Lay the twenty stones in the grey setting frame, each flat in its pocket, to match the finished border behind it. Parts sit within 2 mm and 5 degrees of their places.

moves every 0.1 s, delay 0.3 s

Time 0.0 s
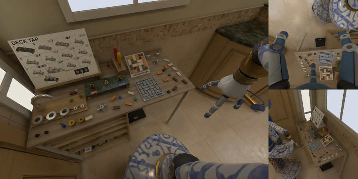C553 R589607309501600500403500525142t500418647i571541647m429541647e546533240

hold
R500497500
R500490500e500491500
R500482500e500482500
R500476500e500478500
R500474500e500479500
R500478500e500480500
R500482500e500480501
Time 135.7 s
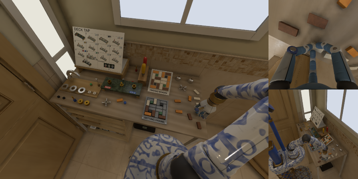C553 R617684331500600500517501599012t500489645i516508646m487506646e597560283

R452488498t500500501m504499498
R444495498500501500500
R443498498500501500500i496499499
R443499498500501500500t500500499i495499498
R443500498500502500500t500501499m505499498
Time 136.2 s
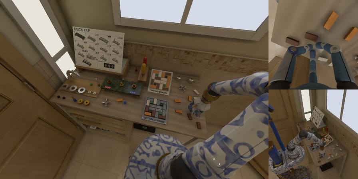C553 R600676331500600500518500598012t500490645i516507646m487505646e587552281

R443500498i494498498
R443500498m506499497e476495507
R443500498500501501500
R445500498500502500500i494498497
R452501498
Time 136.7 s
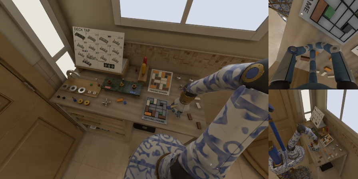C553 R569676330501600500520499598012t500490645i516507646m487505646e571546285

R461503498
R473506499500501501500
R484507500
R493504500
hold
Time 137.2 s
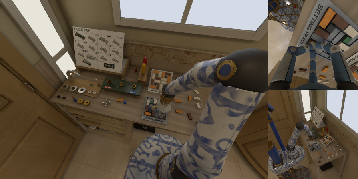C553 R544677330501600501522499597012t500490645i516507646m487505645e557544289

hold
hold
R500504499
R500507499
R500508500
R500507500500500499500
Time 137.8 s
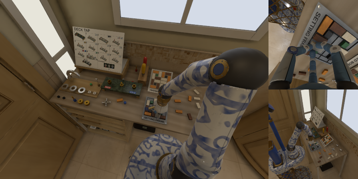C553 R541678330501600501523499597012t500490645i516507646m487505645e555545291

R500506500
R499505500
R500503500
Rt500502499
hold
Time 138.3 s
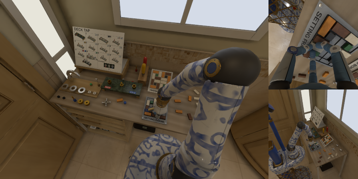C553 R541682329501600500523499597012t500490645i516507646m487505645e554547295

hold
Rt500500499i495500499m505500498
Rt500494500i500503500m499503500
Rt500487501i506506501m493507501
Rt500485502i508507502m491508502
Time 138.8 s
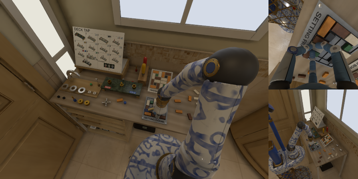C553 R541682330501600501523499597012t500489645i515506645m487505645e554547295

Ri509507502m490509502
Ri509507503m489508502
Ri509507503m490507502
Ri509507504m491506503
R501501500m493505503
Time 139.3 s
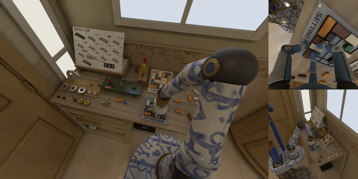C553 R541683330501600501523499597028t500475647i518509644m483510645e554547295

R501500500i508506504m494504503
R502499500i507506503
R503496500
R510494498
R521493494i499499500m504497499
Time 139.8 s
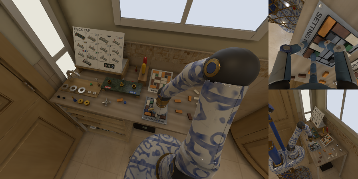C553 R541682329501600501523499597039t500473647i523513646m475515647e554547295

R535494490499498501500i495496499
R547496487499497501500i495496498m505497498
R555498485500497500500m503498499
R559499483500497500500e532499481
R561500483500497500500i499499500e534502480
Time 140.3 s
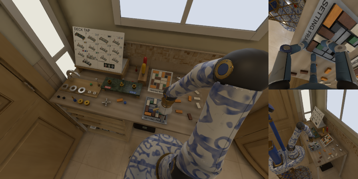C553 R550679327501600500522500598043t500473647i527516648m474515648e559545290

R562500483500497500500e532504479
R561500483e530505479
R559500483499497499500
R554500485499497500500
R544500488500497500500
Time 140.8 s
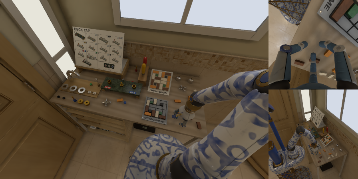C553 R581679318500600500516500599037t500473647i523513647m477513647e576545279

R533501491
R522502494500498499500
R513502497
hold
R501500500
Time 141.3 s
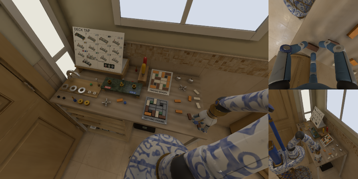C553 R606679311499600500512500599037t500473647i523513647m477513647e589549270

hold
hold
R500507501500499500500t500505500i495497500m504497500
R500513501500498500500
R500513501t500505500i495497500m504497500
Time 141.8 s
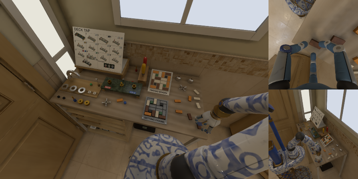C553 R610680310500600500511500599037t500473647i523513647m477513647e591550269

R500509500t500505500i495497500m504498500
R500505500t500505500i495497500m504498500
Rt500505500i495497500m505498500
Rt500501500i499500500m505498500
Ri499500499m505497500
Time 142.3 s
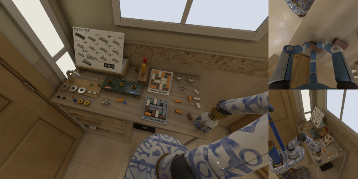C553 R610685310500600500509500600024t500480647i517510647m482510647e593552272

Rt500504498i494496497m504498498
Rt500508497i490494495m506496496
hold
R500500500
R500497500t500502499m506498497
R499491500500499500500
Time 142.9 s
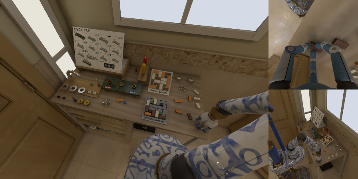C553 R610685310500600500509500600016t500485646i515507646m486507646e593553273

R494483505500494500500t500500499i494498498m504500498
R487479512500488500500
R476482522500481500500
R468489529500476500500t500499501i496500498m504500499
R464495533500473500500
